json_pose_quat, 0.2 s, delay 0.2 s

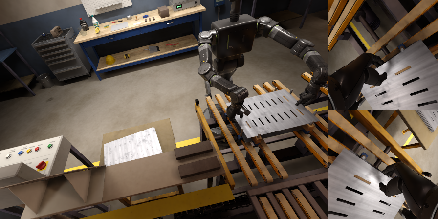R 602 -187 213, -10 63 -77, -6 -77 -63, 16, tips 15 41 122, 24 73 126, 8 69 127, -10 43 57, -22 42 51. L 597 180 212, -7 -66 -75, 9 -75 65, 13, tips 15 -43 122, 24 -74 125, 6 -69 127, -10 -42 57, -22 -41 52. Base. Camera 1235 -606 1065, -71 -3 -70, 14 97 -18
{"right": {"position": [0.602, -0.187, 0.213], "rotation": [0.336, -0.940, 0.011, 0.059], "gripper": 0.016, "thumb": [0.015, 0.041, 0.122], "index": [0.024, 0.073, 0.126], "middle": [0.008, 0.069, 0.127], "ring": [-0.010, 0.043, 0.057], "little": [-0.022, 0.042, 0.051]}, "left": {"position": [0.597, 0.180, 0.212], "rotation": [0.350, 0.935, 0.029, -0.050], "gripper": 0.013, "thumb": [0.015, -0.043, 0.122], "index": [0.024, -0.074, 0.125], "middle": [0.006, -0.069, 0.127], "ring": [-0.010, -0.042, 0.057], "little": [-0.022, -0.041, 0.052]}, "base": [0.000, 0.000, 0.000]}

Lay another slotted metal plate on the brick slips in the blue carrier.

{"right": {"position": [0.602, -0.187, 0.214], "rotation": [0.335, -0.940, 0.012, 0.060], "gripper": 0.030, "thumb": [0.015, 0.027, 0.125], "index": [0.023, 0.073, 0.126], "middle": [0.006, 0.069, 0.125], "ring": [-0.010, 0.042, 0.064], "little": [-0.022, 0.040, 0.058]}, "left": {"position": [0.596, 0.181, 0.209], "rotation": [0.348, 0.935, 0.030, -0.052], "gripper": 0.031, "thumb": [0.015, -0.026, 0.125], "index": [0.024, -0.073, 0.125], "middle": [0.006, -0.069, 0.125], "ring": [-0.010, -0.040, 0.064], "little": [-0.022, -0.040, 0.058]}}
